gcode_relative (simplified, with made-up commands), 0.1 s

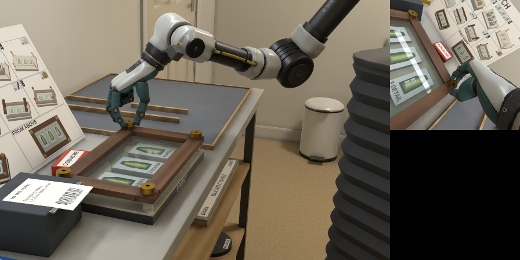R 533 -410 71, 0 1 -100, 94 -34 -1, 16, tips 15 32 124, 24 63 125, 6 63 125, -10 41 58, -22 41 52. Base. Camera 988 506 434, -53 -77 -35, -83 56 3

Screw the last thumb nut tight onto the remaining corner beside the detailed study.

G91 G1 X0.0 Y0.3 Z0.0 A0.1 B-0.3 C-11.5 S1.6
M100 (thumb) 0.0 1.0 -1.1
